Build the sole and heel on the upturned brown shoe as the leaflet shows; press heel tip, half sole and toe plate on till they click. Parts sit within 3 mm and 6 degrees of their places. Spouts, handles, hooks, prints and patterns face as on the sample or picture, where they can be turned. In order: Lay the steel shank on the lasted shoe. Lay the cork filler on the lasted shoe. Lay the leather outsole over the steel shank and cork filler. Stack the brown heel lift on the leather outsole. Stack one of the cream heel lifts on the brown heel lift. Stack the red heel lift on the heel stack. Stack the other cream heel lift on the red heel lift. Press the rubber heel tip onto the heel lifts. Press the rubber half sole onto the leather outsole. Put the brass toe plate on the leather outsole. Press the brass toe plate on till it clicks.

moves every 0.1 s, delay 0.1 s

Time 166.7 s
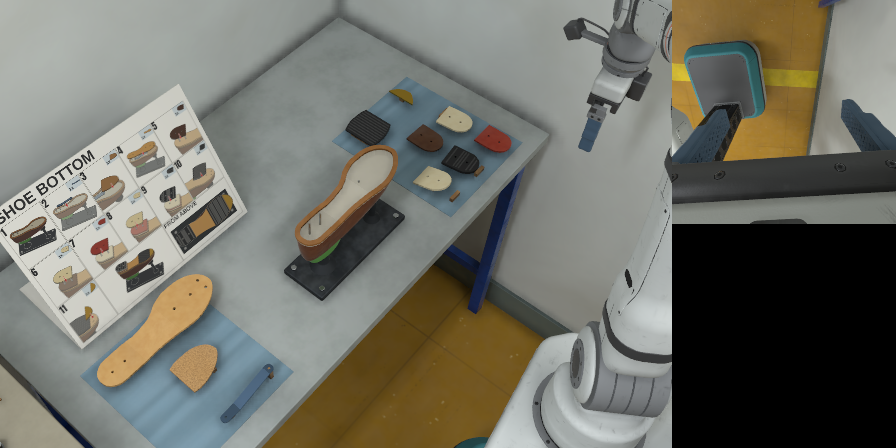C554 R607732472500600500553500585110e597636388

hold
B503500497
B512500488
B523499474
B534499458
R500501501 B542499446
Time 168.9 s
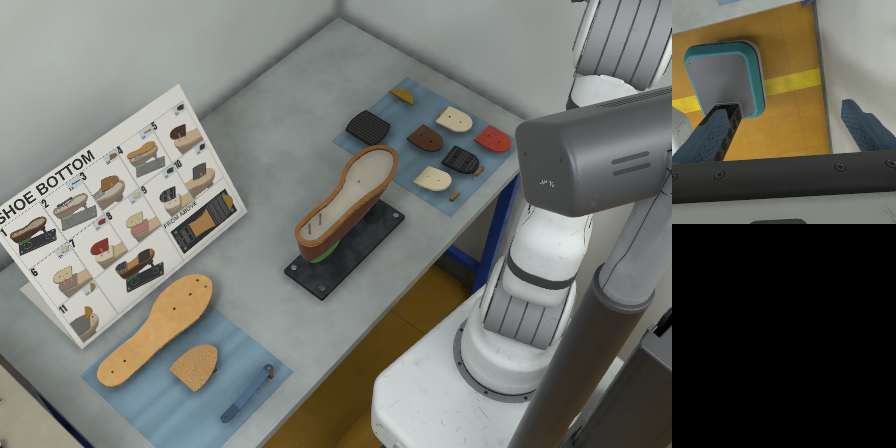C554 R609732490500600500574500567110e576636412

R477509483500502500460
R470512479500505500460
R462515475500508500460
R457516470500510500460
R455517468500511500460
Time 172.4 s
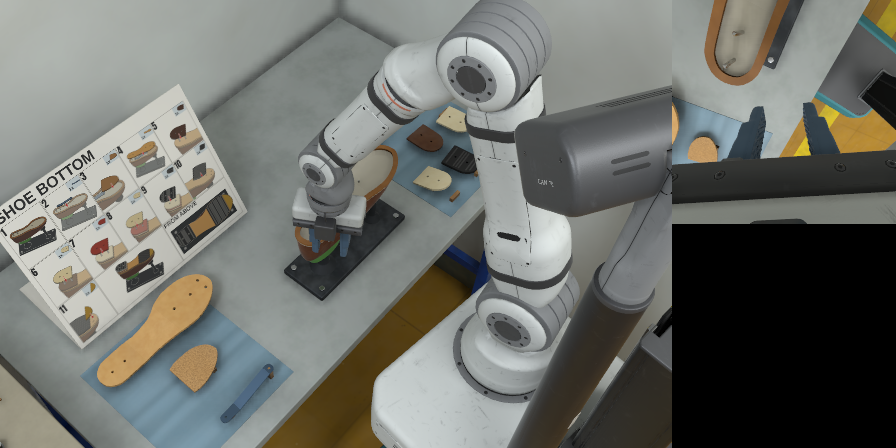C554 R495773435501600500598499480036e541638407

R459520465500514500500
R461520463500514500500
R463521461500513501500
R466521459500513501500
R468521457499513501500
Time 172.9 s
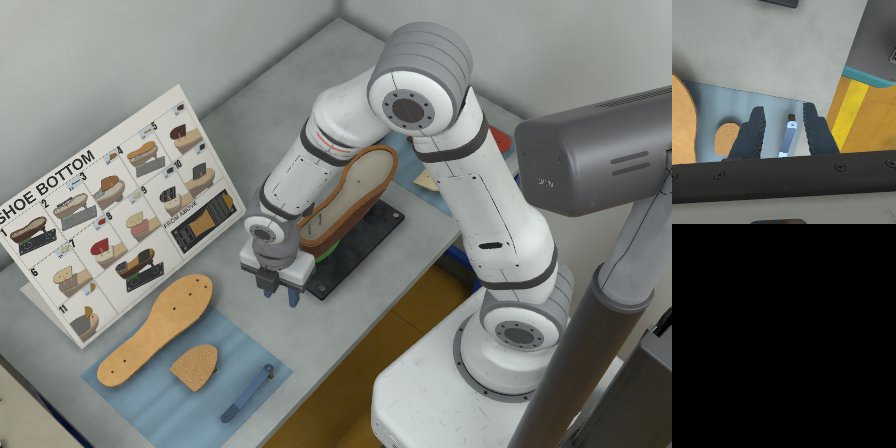C554 R476783417501600500590500457036e522644404

R470521456499513501500
R473522455500512501500
R476524454500511500500
R478525454500510500500
R481526458
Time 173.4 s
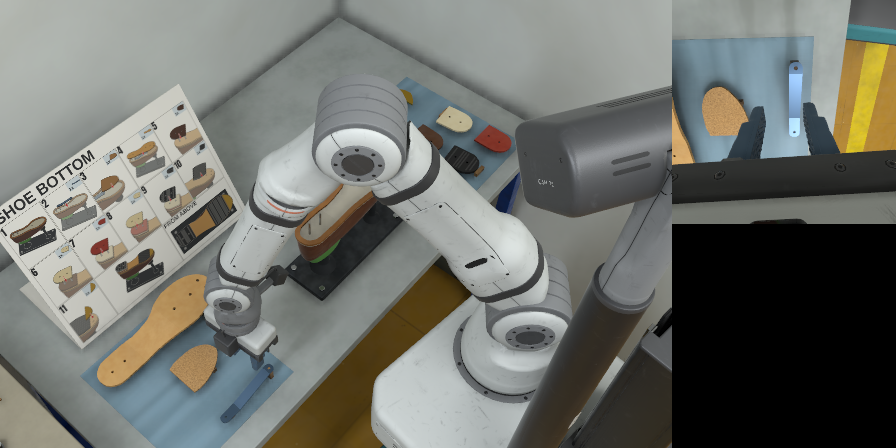C554 R462795394501600500579499439036e506653393

R486526465499503501500
R493523479
R497517491
R499509498
hold
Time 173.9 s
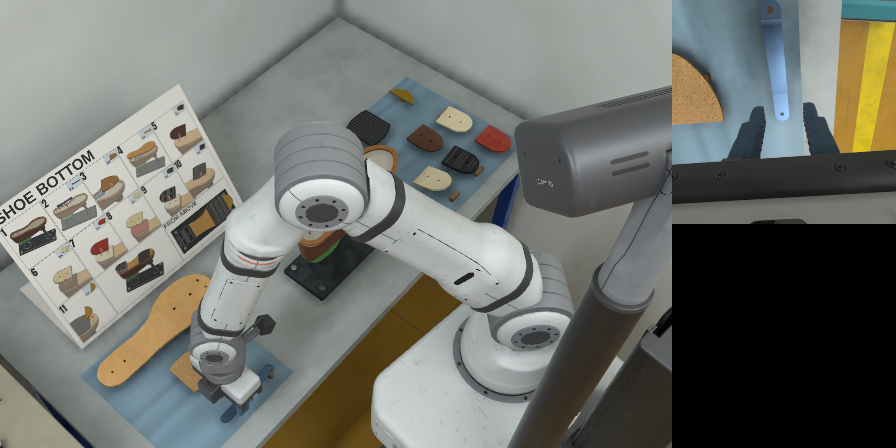C554 R457806382500600500577499436036e496662385

hold
hold
R499504500
R497509499500500500493
R496514499
R496515499
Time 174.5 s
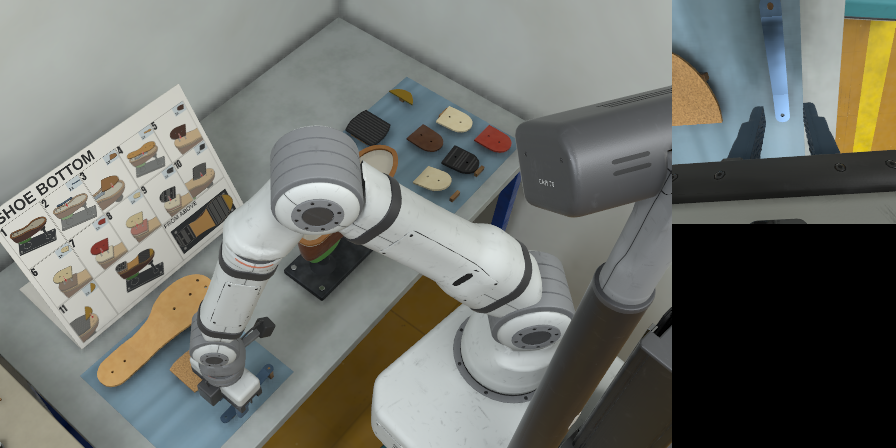C554 R457808382500600499577500436035e494664385

R498515499
R498512499
R500509500
R500505500
hold
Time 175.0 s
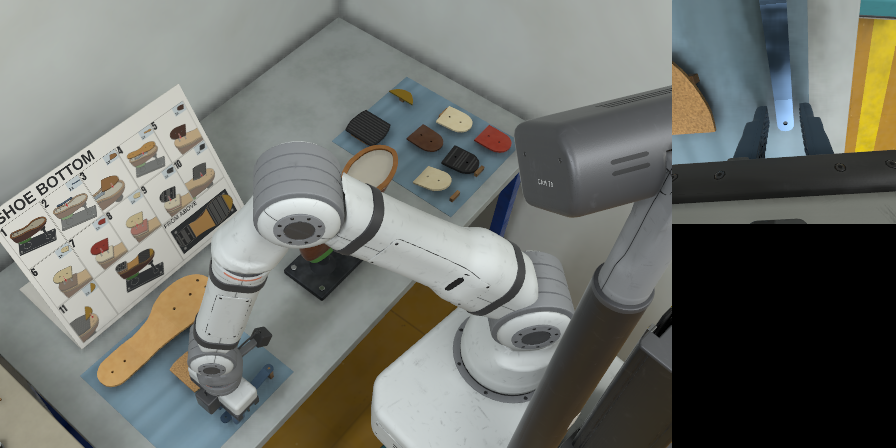C554 R455814381500600500577499436029e489669384

hold
R500500500500501500479
hold
hold
hold
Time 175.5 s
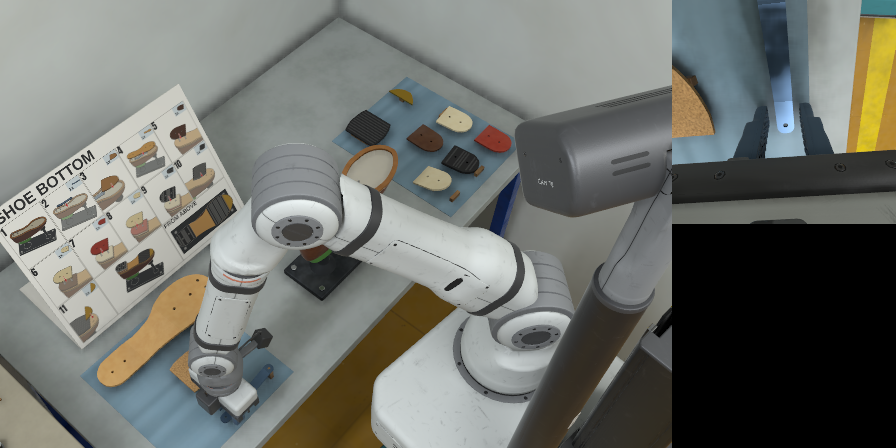C554 R455815382500600499576499435025e489670384

hold
hold
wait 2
R501493500
R501485501
R503471505
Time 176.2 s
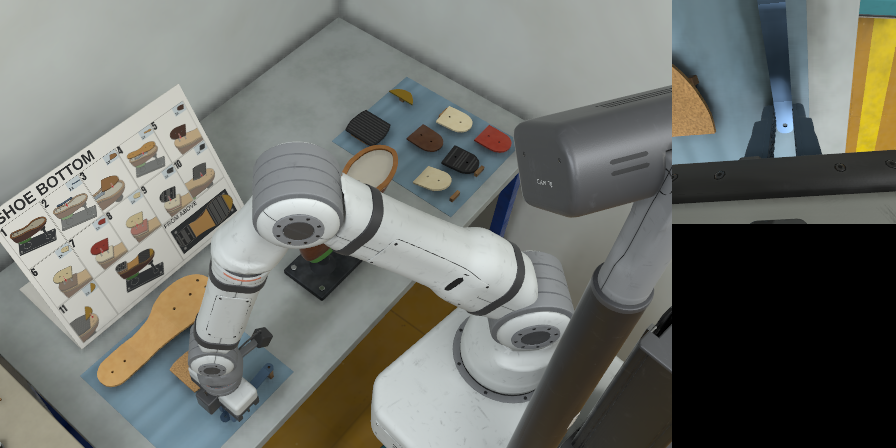C554 R456814382500600499576499435016e489669384

R505460511
R510454521
R516455530
R519459537
R521463541
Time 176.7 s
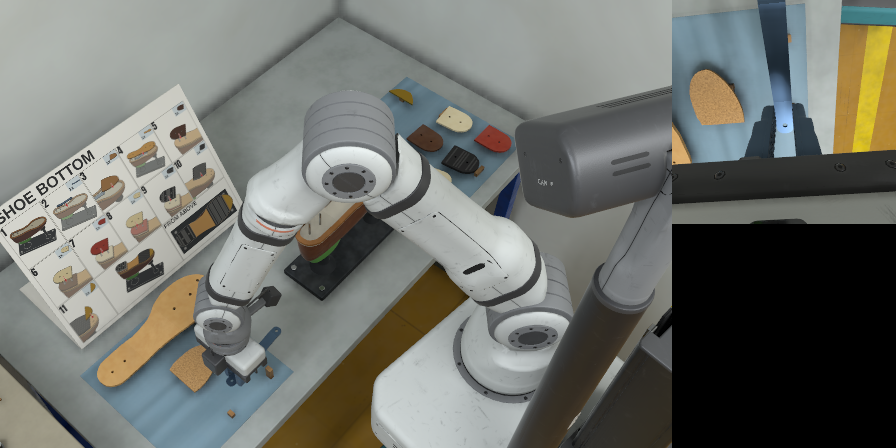C554 R460794391500600499576500435016e503655390

R523467544
R524470546
R524473547
R525475548
R526477549
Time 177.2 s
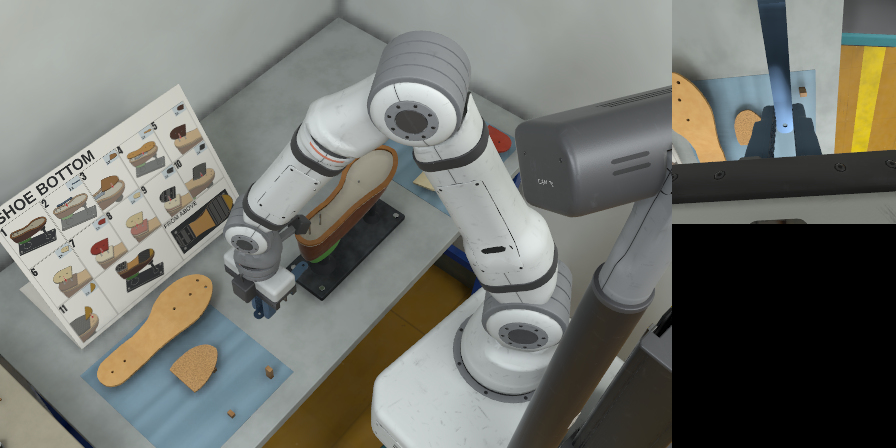C554 R472778414500600499576500435016e522644400

R526479549
R526482550
R526484551501499499500
R526487553
R526490552
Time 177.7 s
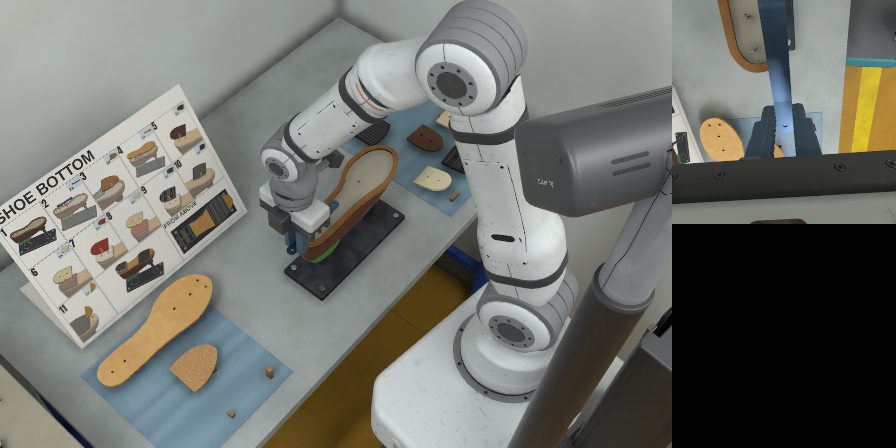C554 R485768439500600499577499436016e535639407

R525498549
R522504543
R514510530
R507512516
R502509506
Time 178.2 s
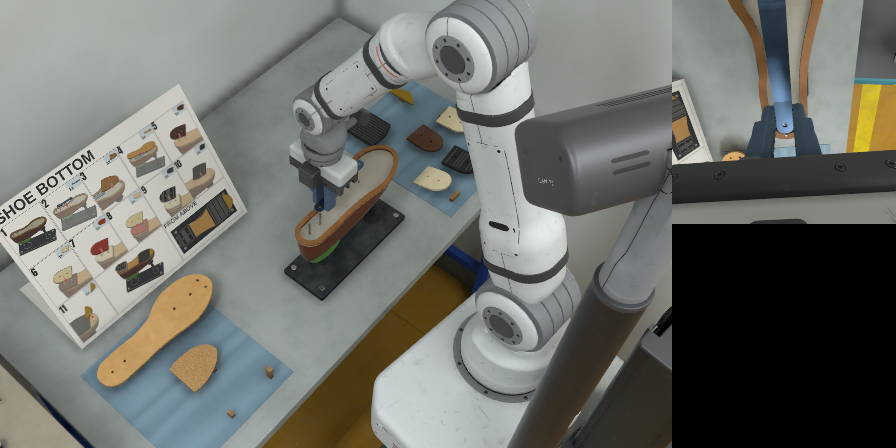C554 R495769459500600499577499436016e539640416

hold
hold
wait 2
R500501498
R499503497
R499503497
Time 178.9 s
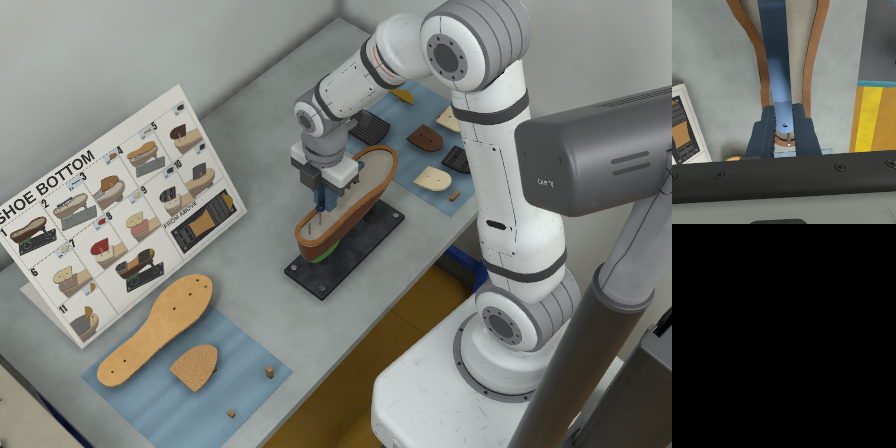C554 R495771460501600500577499436016e538641418

R499503498
R500504498
R500505499
R500505500
R500505500
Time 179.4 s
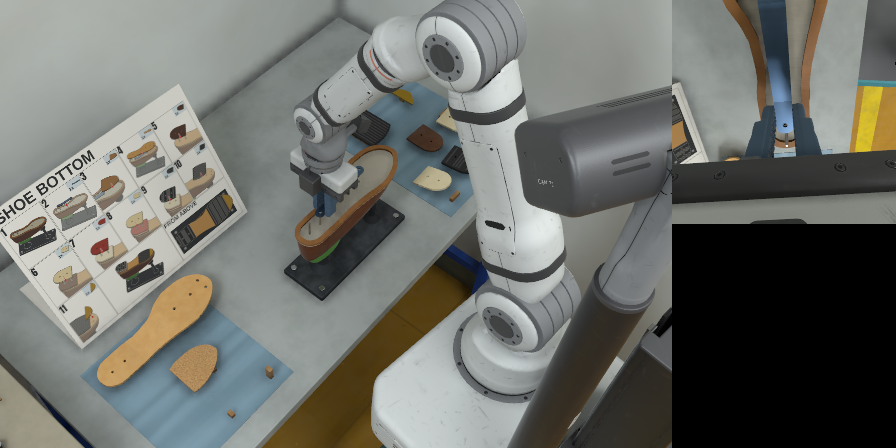C554 R495773459501600500577499436016e536642418

R500505500
R500505500
R500505500
R500505499
R500505499
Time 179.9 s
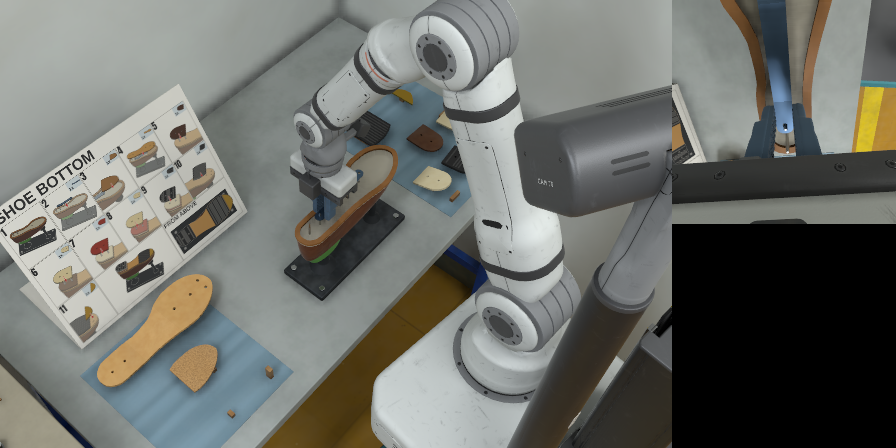C554 R495775459501600500577500436016e535643420

R500505500
R500505500
R501505500
R501505500
R500505500
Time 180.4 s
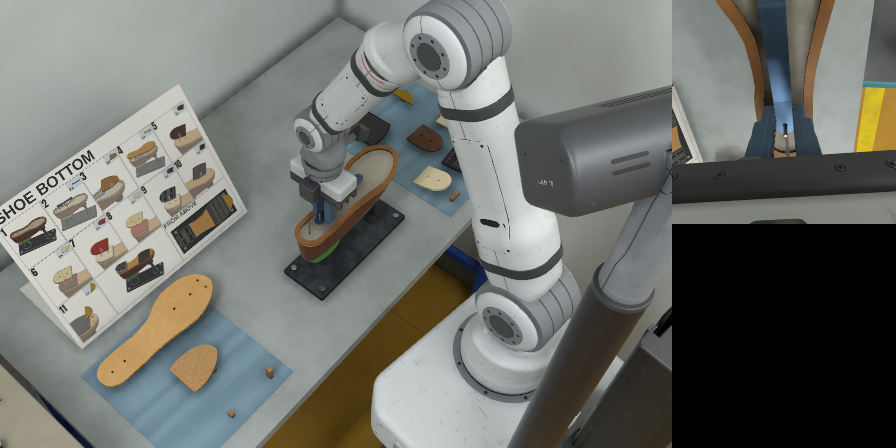C554 R495778459501600500577500436016e533644421

R500505500
R500505500
hold
R500501500
hold
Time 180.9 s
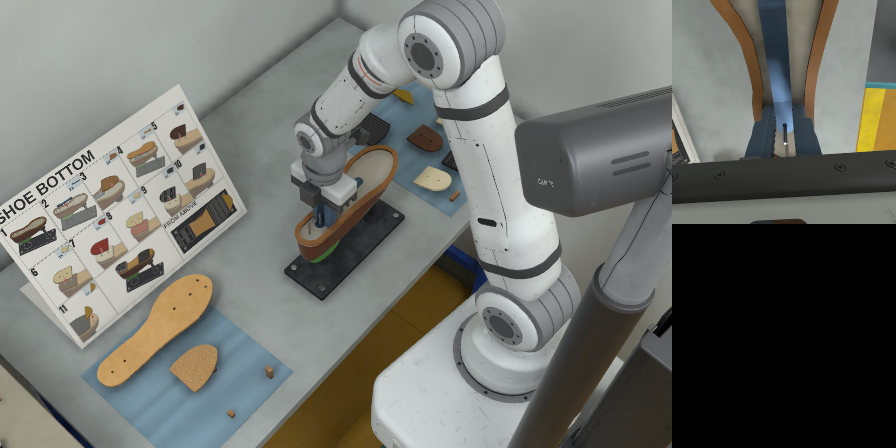C554 R495780459500600500577500436016e532645423

hold
R500501500500500500510
R500501500500500500503
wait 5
R500495500
R500488500
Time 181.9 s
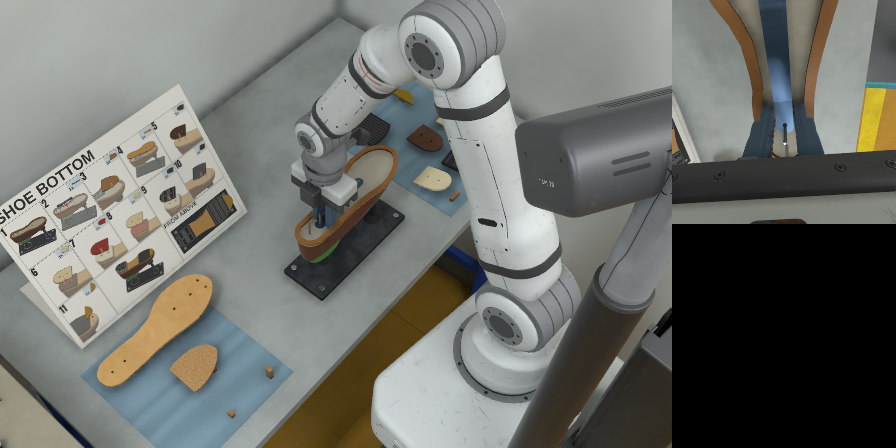C554 R495780459500600500577500436019e532645423

R500476500
R498468498500500500540
R492471492500500500540
R484480485500500500540
R474492475500500500540
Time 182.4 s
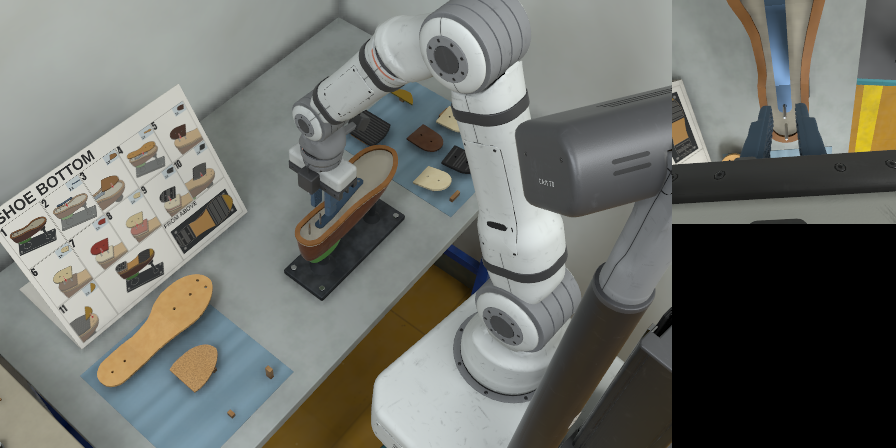C554 R494769458500600500577500436026e538641416

R466502467500500500540
R462510462500500500540
R461515462
R462518463
R462520463
